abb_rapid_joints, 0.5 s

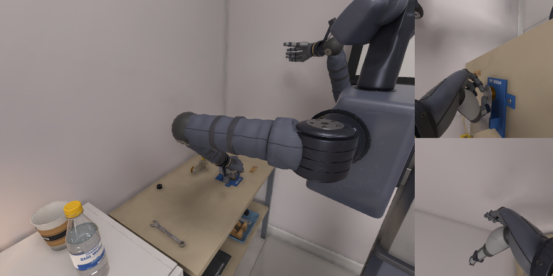R joints 54 61 3 129 37 -95 138, 495 -405 612, 95 30 7, 31 -91 -26, 96, tips 15 -12 123, 21 106 124, 4 106 125, -13 107 122, -28 104 102. L joints 88 16 -131 86 2 11 34, 516 -52 29, 46 -29 -84, 49 87 -3, 3, tips 17 -33 106, 19 -58 108, 6 -45 64, -10 -41 58, -22 -41 52. Torso joints 705. Base. Camera -45 624 603, 68 -62 -39, -67 -74 -1
T_ROB_R: MoveAbsJ [54.2,61.0,3.4,128.9,37.3,-94.9,138.4], vmax, fine, tool0;
T_ROB_R: g_MoveTo 96.0;
T_ROB_R: Set_thumb [15.0,-12.0,123.1];
T_ROB_R: Set_index [21.1,105.6,124.2];
T_ROB_R: Set_middle [3.9,106.3,125.3];
T_ROB_R: Set_ring [-12.5,106.7,121.6];
T_ROB_R: Set_little [-28.2,104.4,102.2];
T_ROB_L: MoveAbsJ [88.2,15.9,-131.0,86.0,1.9,10.7,34.2], vmax, fine, tool0;
T_ROB_L: g_MoveTo 3.5;
T_ROB_L: Set_thumb [17.0,-33.1,106.0];
T_ROB_L: Set_index [18.7,-58.5,107.7];
T_ROB_L: Set_middle [6.3,-44.6,64.1];
T_ROB_L: Set_ring [-10.2,-41.3,57.5];
T_ROB_L: Set_little [-21.6,-41.4,51.9];
Set_torso [704.9];
Set_base [0.0,0.0,0.0];

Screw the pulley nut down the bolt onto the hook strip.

T_ROB_R: MoveAbsJ [54.6,61.1,3.2,128.6,37.4,-95.0,138.3], vmax, fine, tool0;
T_ROB_L: MoveAbsJ [78.4,14.5,-118.8,100.4,12.5,-51.5,50.8], vmax, fine, tool0;
T_ROB_L: g_MoveTo 10.5;
T_ROB_L: Set_thumb [17.3,-29.2,106.2];
T_ROB_L: Set_index [17.8,-64.4,107.7];
T_ROB_L: Set_middle [6.3,-44.2,71.1];
T_ROB_L: Set_ring [-10.2,-40.2,64.0];
T_ROB_L: Set_little [-21.6,-40.4,54.9];
Set_torso [703.4];
